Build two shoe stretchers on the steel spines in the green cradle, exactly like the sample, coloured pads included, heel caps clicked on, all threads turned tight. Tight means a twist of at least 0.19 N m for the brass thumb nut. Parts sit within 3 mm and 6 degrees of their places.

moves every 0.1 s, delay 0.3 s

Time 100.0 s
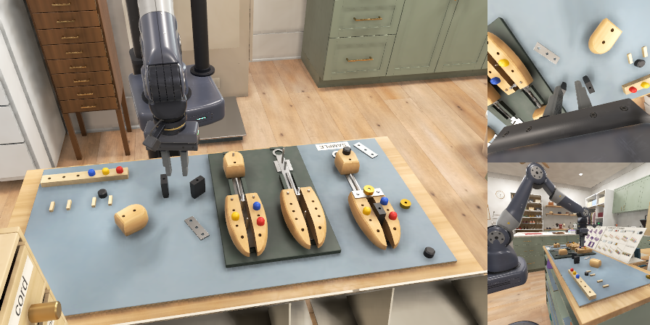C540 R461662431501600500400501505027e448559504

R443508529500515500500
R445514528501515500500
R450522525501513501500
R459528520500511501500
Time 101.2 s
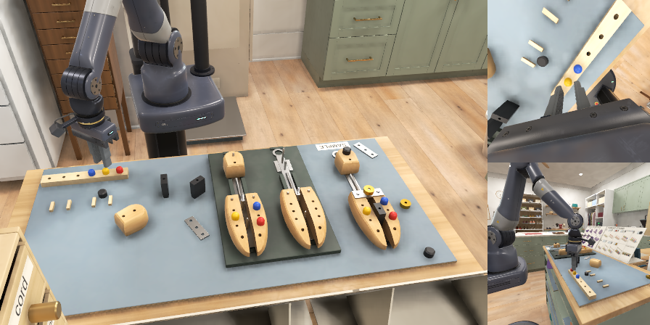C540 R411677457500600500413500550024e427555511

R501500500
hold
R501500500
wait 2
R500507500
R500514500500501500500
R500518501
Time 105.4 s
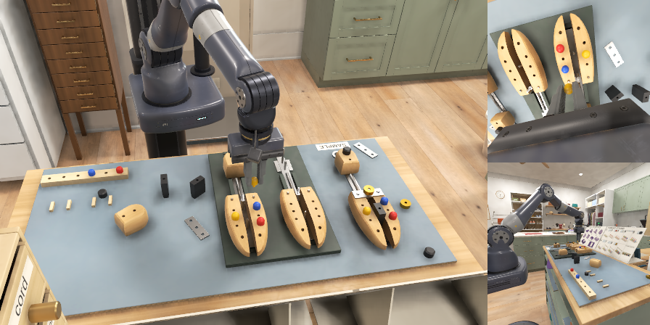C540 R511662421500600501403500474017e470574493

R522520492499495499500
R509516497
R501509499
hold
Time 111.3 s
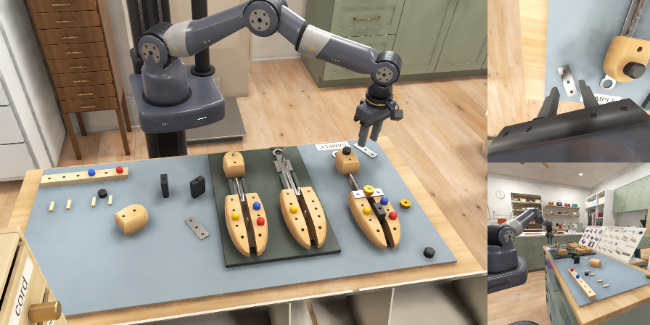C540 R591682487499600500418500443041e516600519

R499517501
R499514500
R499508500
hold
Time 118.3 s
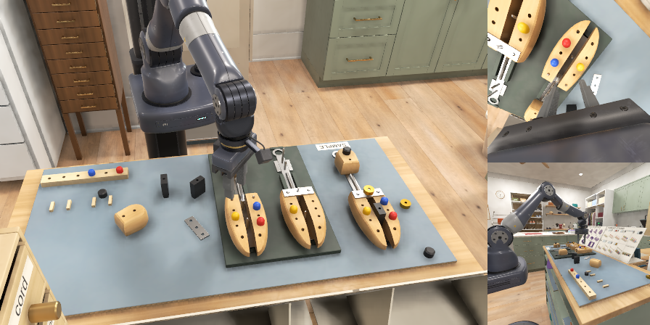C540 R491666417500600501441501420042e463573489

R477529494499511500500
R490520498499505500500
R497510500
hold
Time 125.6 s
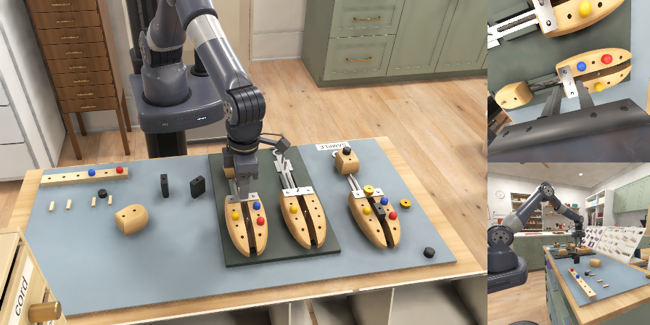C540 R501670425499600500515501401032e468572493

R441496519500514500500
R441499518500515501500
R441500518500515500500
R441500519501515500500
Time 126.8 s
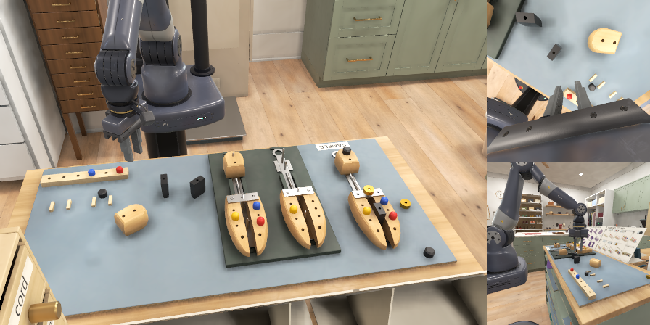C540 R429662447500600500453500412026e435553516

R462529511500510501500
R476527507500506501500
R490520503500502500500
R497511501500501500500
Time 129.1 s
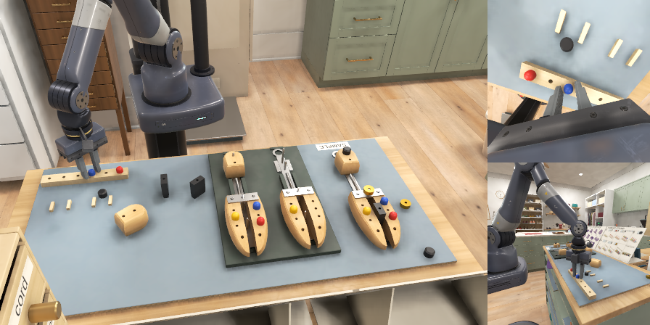C540 R402685455501600500433501426026e421560505

hold
hold
hold
hold
R500489500
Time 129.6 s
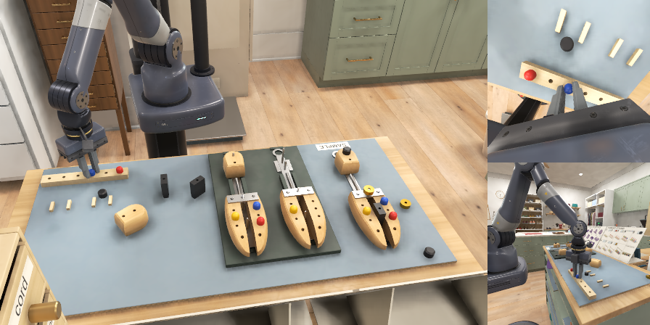C540 R402685455501600500433501426017e421560505

R502479500
R510471499
R521467496
R536468492500501500500
R549471489500502500500
R555478489500502500500
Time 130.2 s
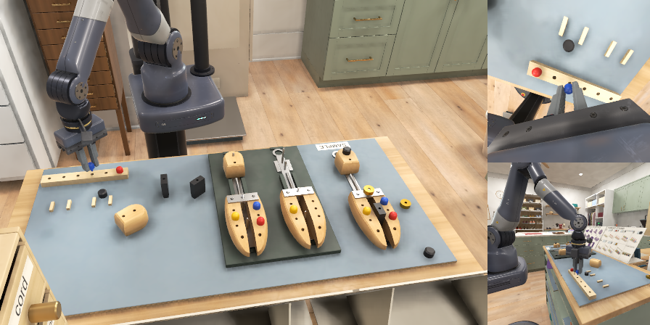C540 R405676455500600500433500426017e426555512

R557483488500502499500
R558487487500502499500
R559491487500502499500
R560494487500502499500
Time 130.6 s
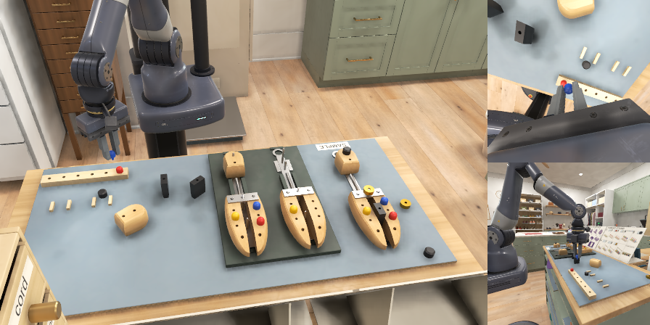C540 R426664450499600500431500427017e436553516

R560496487500502499500
R560498487500502499500
R559500487500502499500
R560501486500502499500
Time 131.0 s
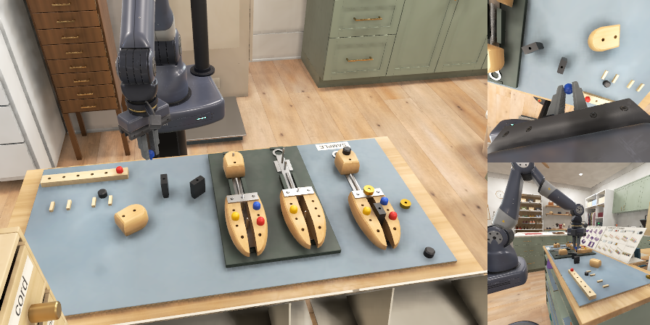C540 R449661444500600500430500429017e443553514

R561500486500502500500
R559500487500502500500
R559500487500502499500
R561500487500502499500
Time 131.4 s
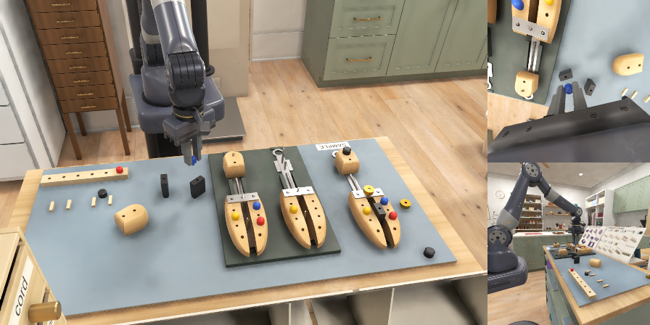C540 R476660438500600501427500431017e453558508

R561500487499502499500
R560500487499502499500
R558499487500502499500
R558502487500502499500
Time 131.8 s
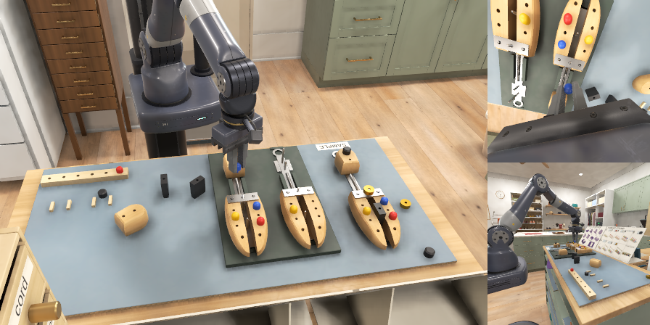C540 R505660431499600501425500434017e470569498

R553506488
R543514490499501499500
R533522493
R518523496500501500500
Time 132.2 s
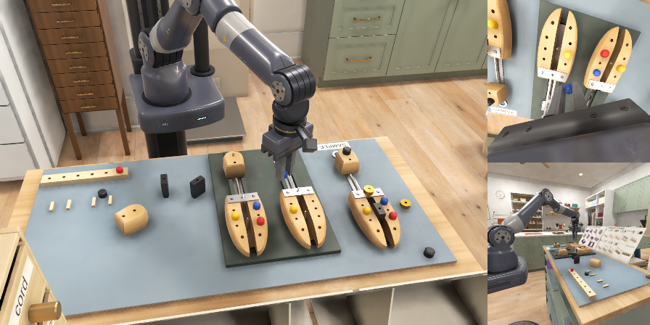C540 R531662425499600501423500436017e484585491

R507519498
R500510499
hold
hold
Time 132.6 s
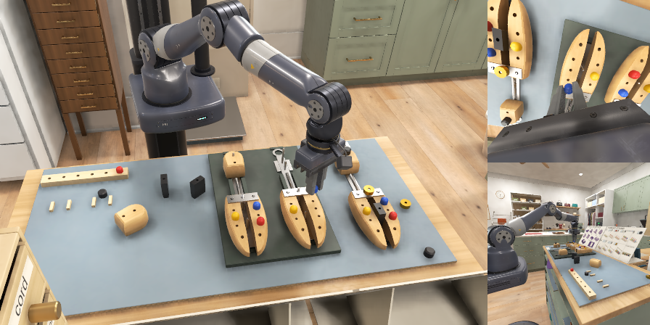C540 R543670423499600501422500437017e491596488

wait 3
R498498501
R497498501
hold
hold
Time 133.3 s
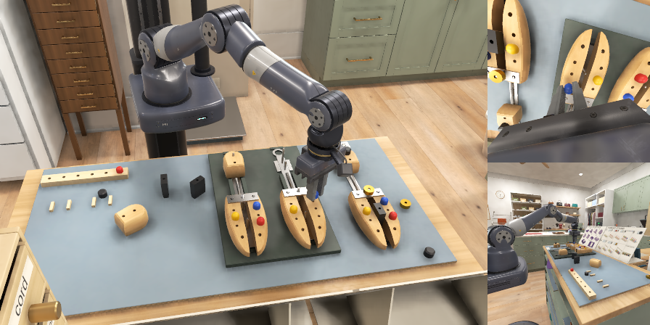C540 R544673422499600501422500437017e491597487

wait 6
R499500501499500499500
R499502502
R499504502
R499506501
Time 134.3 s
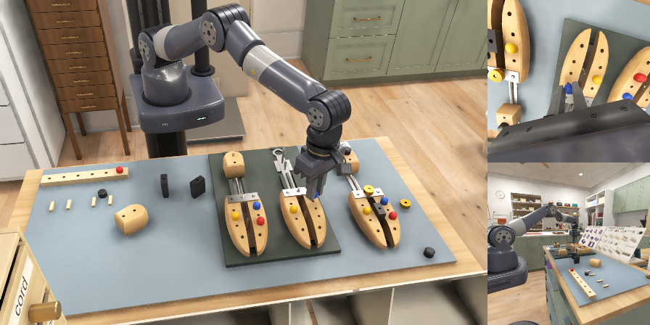C540 R543672422499600501422500437017e491597487

R499508500
R499509500
R499506501
hold
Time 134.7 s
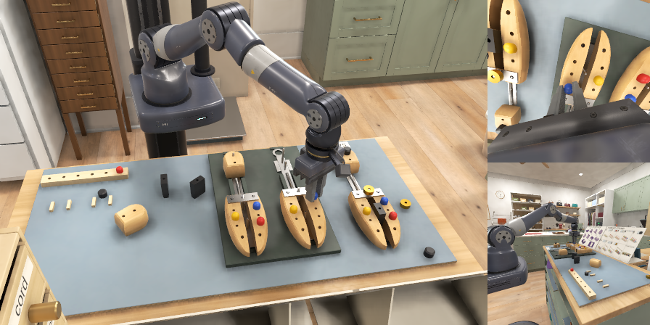C540 R543675423500600500422500437017e491597487

hold
R499500501500500500510
hold
hold
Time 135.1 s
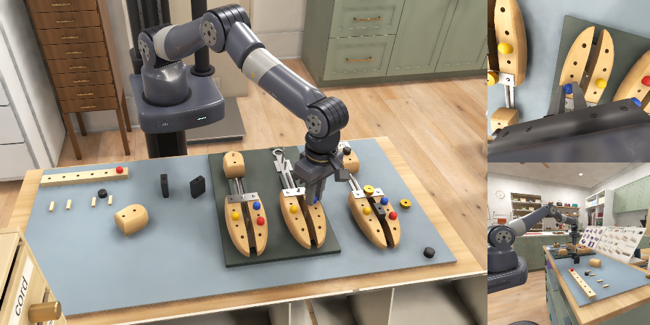C540 R543677423500600500422500437017e491597487

hold
hold
hold
R498489500
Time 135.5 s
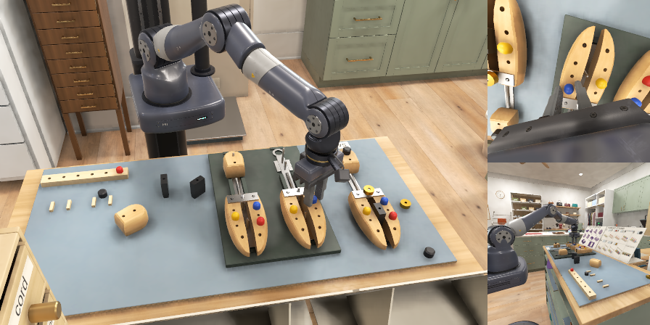C540 R543677423500600500422500437027e491597487

R497478500500501499500
R492471501500503499500
R483471503500507500500
R468475504500514500500
R454481506500521500503
R445490507500525500500
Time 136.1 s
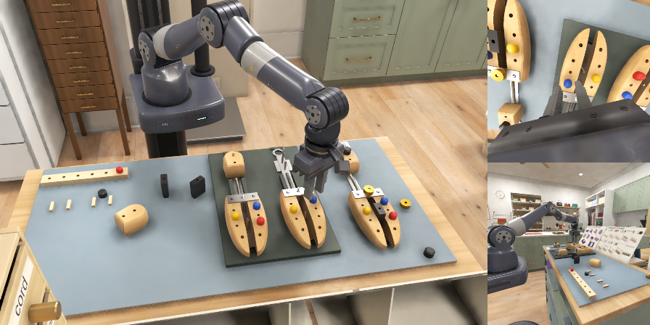C540 R541668423501600500420501440027e488591489

R439496508501527500503
R437499508501529500500
R436499508500529500500
R438499509500528501500
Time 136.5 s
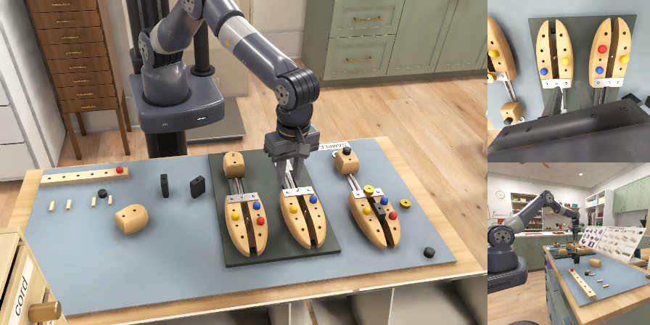C540 R521662425501600499405500468032e475575494

R436499509500529501503
R438499508500528500500
R438499508501528500500
R437500508501529500500
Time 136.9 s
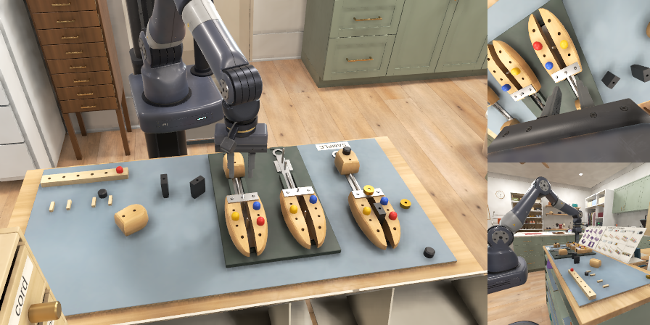C540 R494662429500600500401500512035e461564500

R437501508500529501503
R437503508500529501500
R439505508500528500500
R439508508500528500500
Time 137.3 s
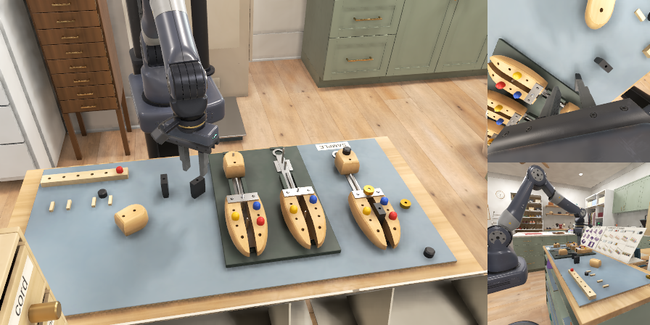C540 R471662432501600500412500548035e452560503

R439511508500528501500
R441515507501527501500
R442520507500526500500
R450525507500523500500
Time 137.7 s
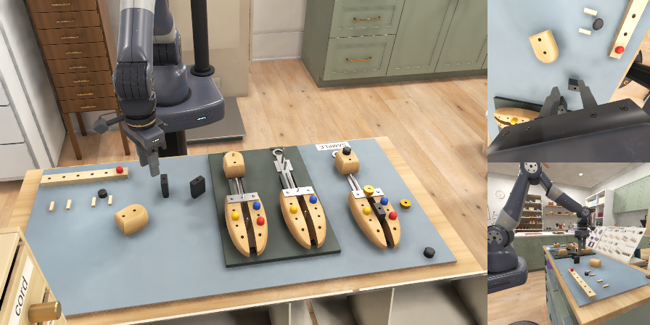C540 R440665436501600500445500584038e438557506

R460528506500519501500
R475524503500511501500
R488519501500505500500
R496510501
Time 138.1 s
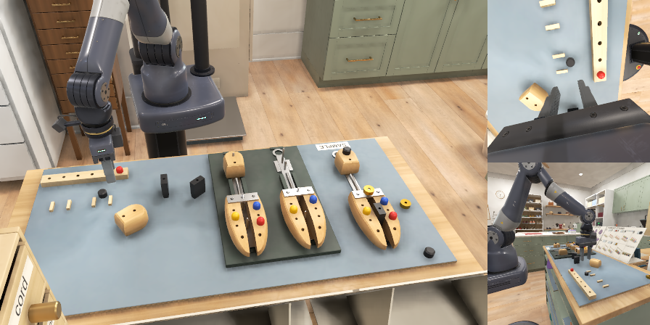C540 R417674439501600500479500598038e429561502

R500503501
hold
hold
hold
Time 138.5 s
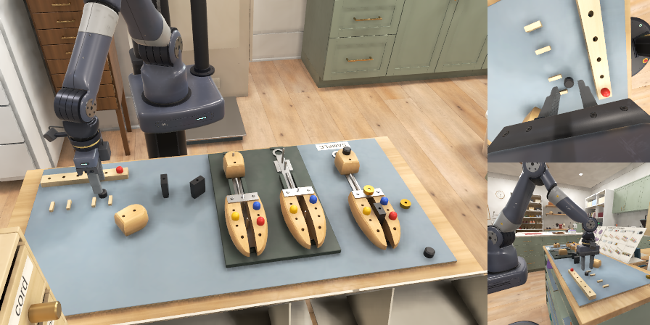C540 R412681440501600501487500599038e426563499

hold
hold
R501500500
hold
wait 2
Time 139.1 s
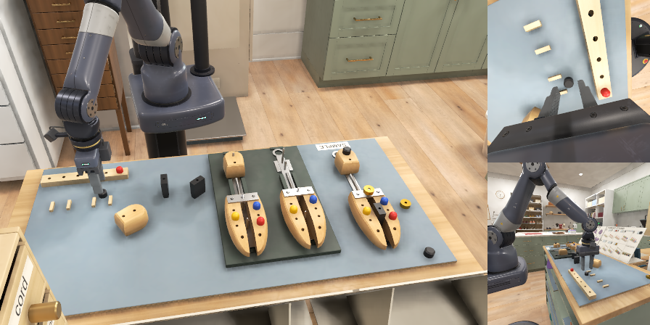C540 R412681440501600501486500599038e427563499

R500507501
R500514501
R500517501
R500515500
R500509501
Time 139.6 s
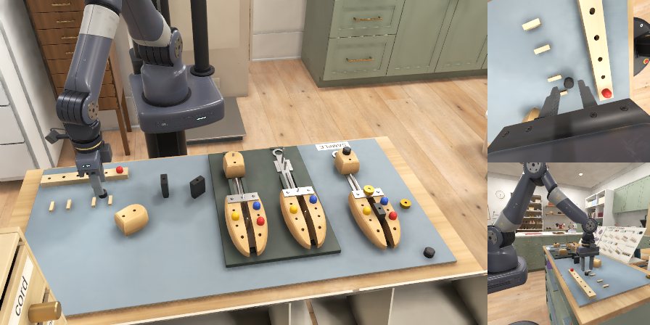C540 R413685440501600501486499599038e426564497

hold
hold
R500500500500501501474
hold
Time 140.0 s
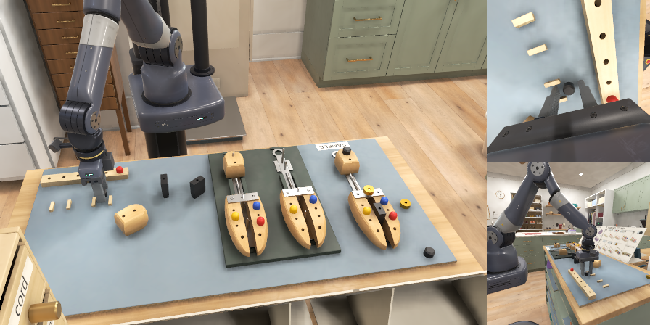C540 R413689440501600501486500599038e426566494

R500499501500500500500
hold
hold
hold
R500500500
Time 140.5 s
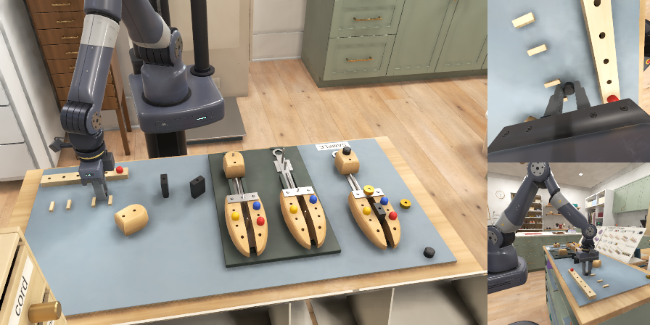C540 R413689440500600501487499599021e426566494

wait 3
R500489501
R503477502500499500500
R513466505500496500500
R525461508500493500500
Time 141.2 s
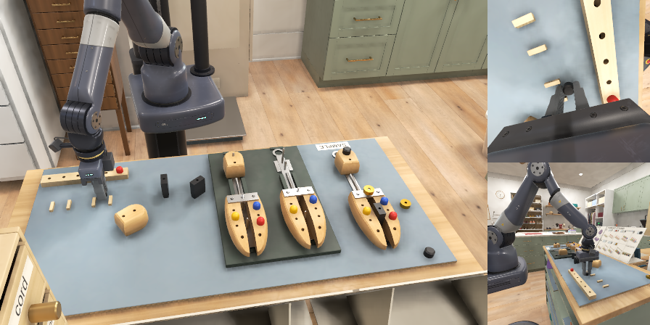C540 R413689440500600501487499599021e426566494

R540462512500489500500
R550468515500486500500
R557475517500484500500
R559481518500483499500
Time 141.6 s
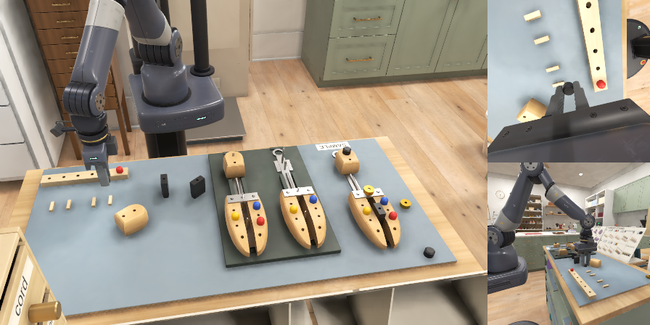C540 R418676441500600500481500598021e430560503

R561486518501483499500
R562489518501483499500
R563493518500483499500
R561497518500483499500
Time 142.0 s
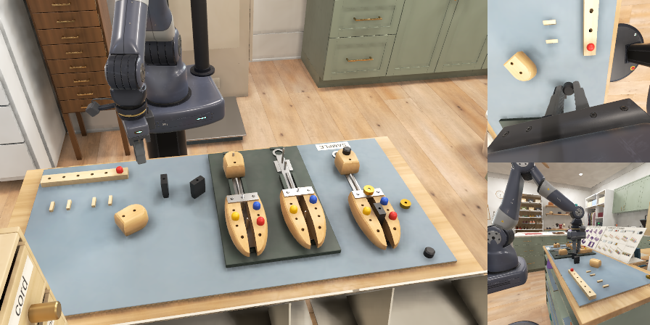C540 R442664448499600500459500591021e440553515

R563499518500482499500
R561502517500483499500
R554511516500485500500
R545519513501488500500
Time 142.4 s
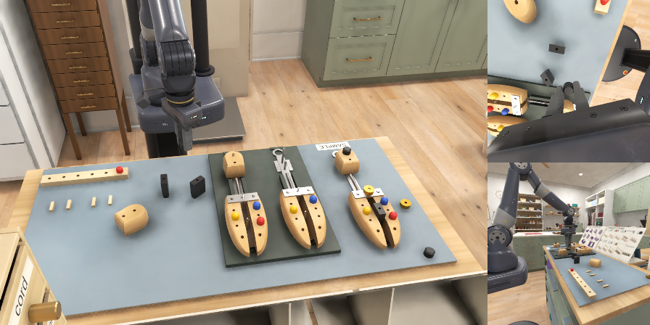C540 R469661455499600500437499578021e449551521

R527521507501492499500
R513520504500496499500
R503512502
hold
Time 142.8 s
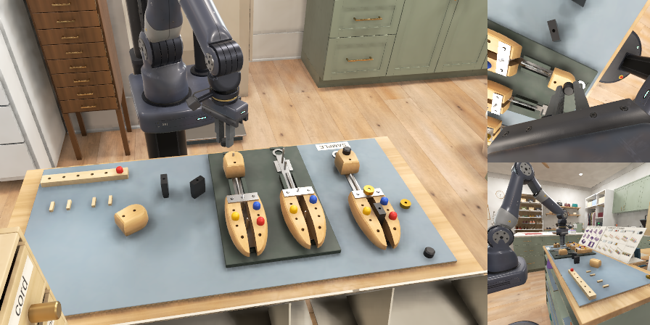C540 R492665462499600500422499562021e458554519

R499500500
hold
hold
hold
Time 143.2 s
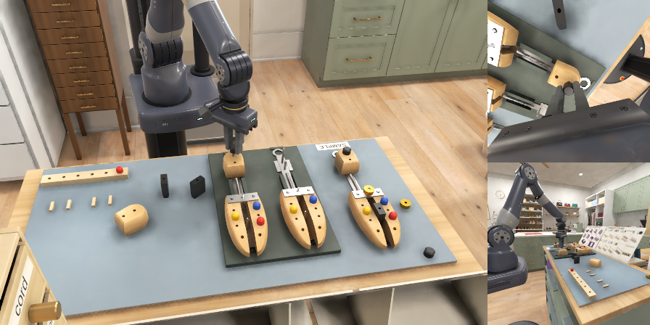C540 R496670463500600500419499559021e461555517

hold
hold
R498499500
hold
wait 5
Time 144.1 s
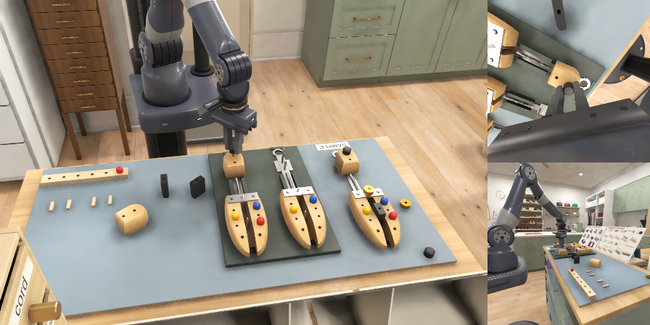C540 R496670463500600500419499559021e461555516

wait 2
R499501500
R499502500
R499504500
R499506500
R499508500
R500509500
R499509501
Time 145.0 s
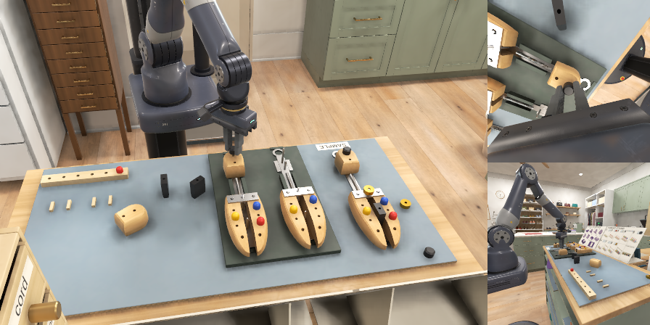C540 R496671462500600500419499559021e462556516

R499511501
hold
R499511500
R499510500
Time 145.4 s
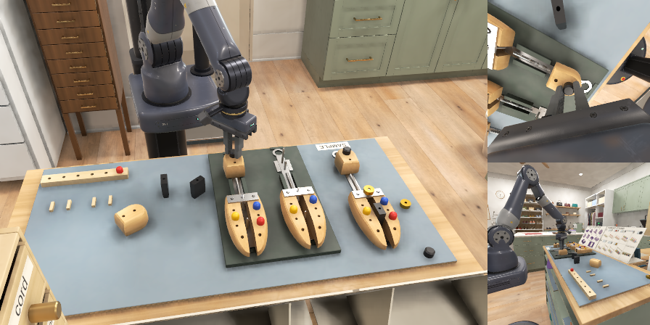C540 R496674462500600500419500559021e463556514

hold
hold
R499503500
R499498500
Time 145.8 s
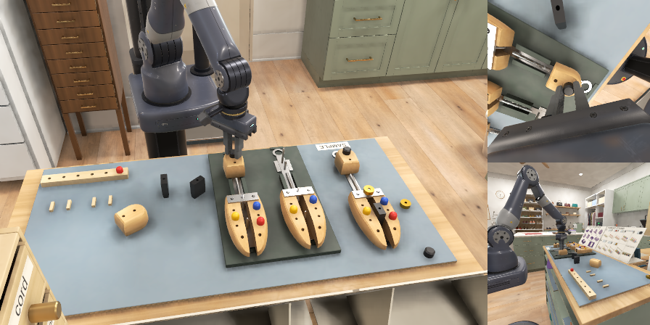C540 R496674462500600500420500559021e463557514

R499497500
hold
hold
hold
hold
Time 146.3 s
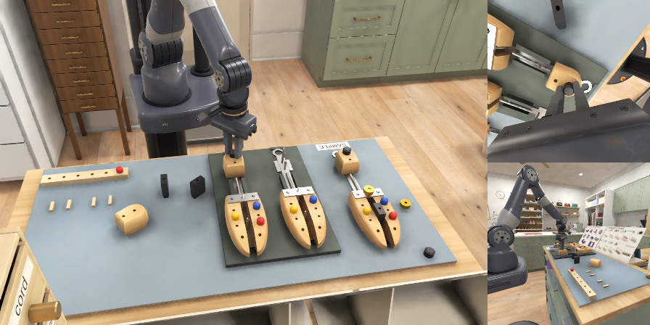C540 R496674462500600500420499559021e462557515

R500499500
R500501500500500500510
R499500500500500500509
hold
R499500501
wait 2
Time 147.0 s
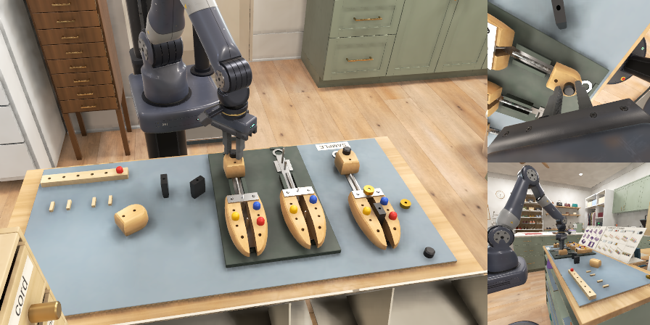C540 R496674462499600500420499559030e463557514

hold
R499490501
R498481500500500500503
R494474496
R487473491500501500510
R476476482500503500500
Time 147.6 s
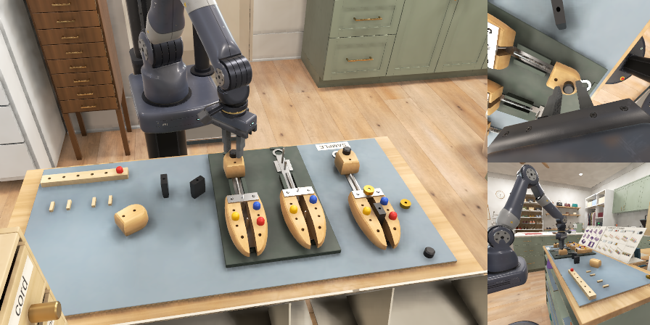C540 R496670462499600501420499559030e461555516

R466483473500505500509
R459490466500505500500
R455497463500505500511
R454500463500506500500
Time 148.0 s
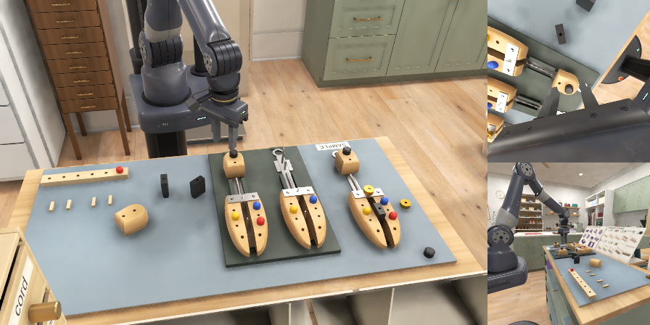C540 R488661457500600501421499562044e457553518

R453500463500506500511
R454501464499505500500
R454504464499505501506
R455509464500506501500
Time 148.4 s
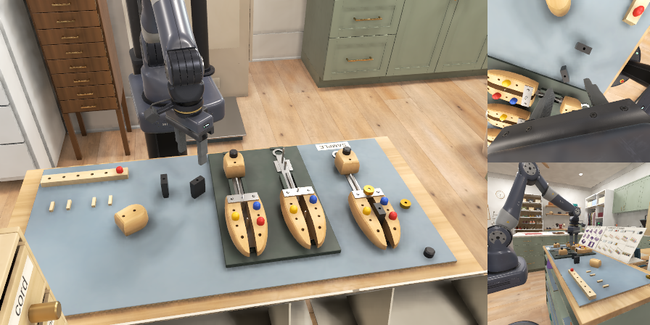C540 R469660441500600501427500568064e451555511

R457515465500506500500
R462523470500505500500
R470527477499503501500
R483524487499502501500
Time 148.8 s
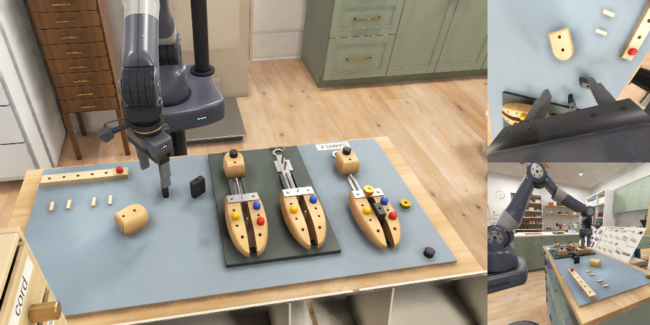C540 R447664423501600501434500575075e442563497

R493518495
R498510499
hold
hold
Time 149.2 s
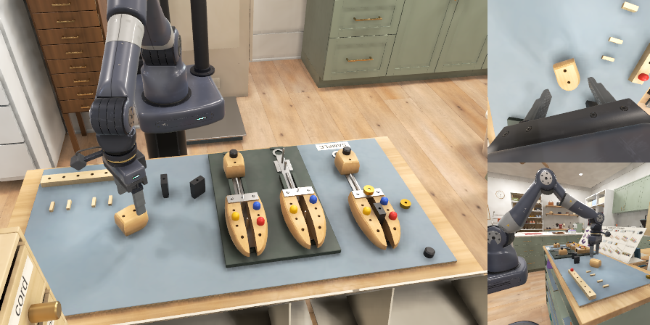C540 R438674416500600501436499577075e439570488

hold
hold
hold
R501499502
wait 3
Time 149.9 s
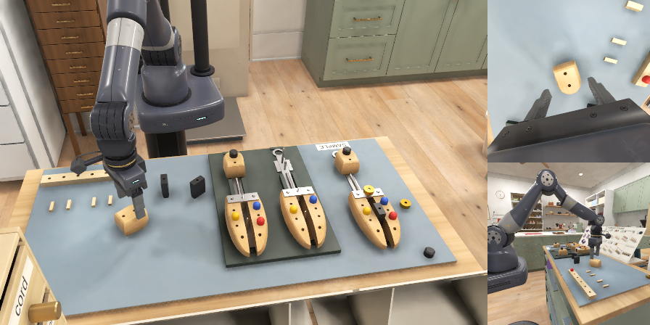C540 R438675416500600501436499577075e439571488

R500508501
R500516501
R499521501
R499521500
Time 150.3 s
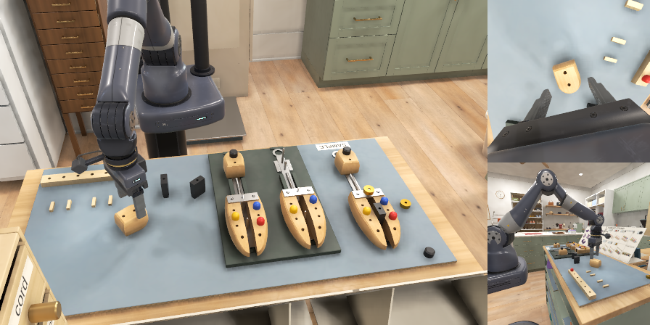C540 R438675416500600500436500577075e439570488

R500520501
R500517501
R500511501
hold
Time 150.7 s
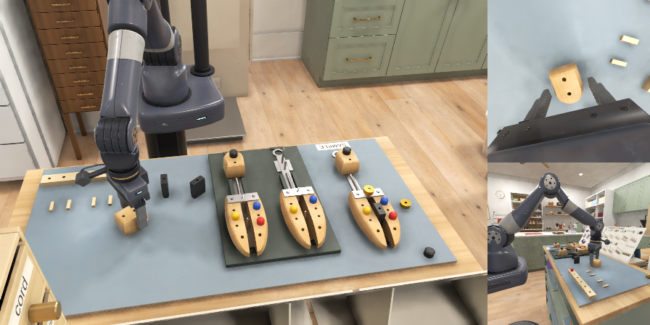C540 R438685416500600501436499577075e439574485

hold
R500499501500500500475
hold
hold
